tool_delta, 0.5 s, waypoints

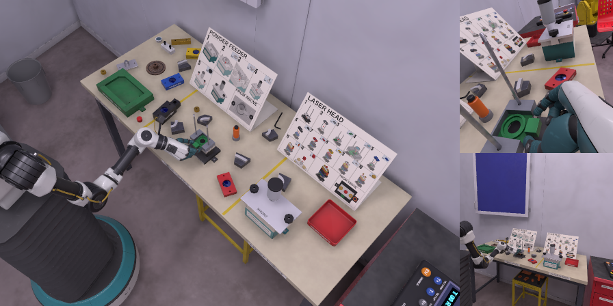R -149 1423 974, 61 60 52, 66 -3 -75, 20, tips 14 23 123, 15 73 125, 6 43 73, -10 42 63, -22 39 58. Base. Camera 1503, 0 84 55, 100 0 0

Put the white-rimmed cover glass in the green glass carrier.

R524518446489497509503t501497502i500500500m500500502r500499502l501500501 B500500500
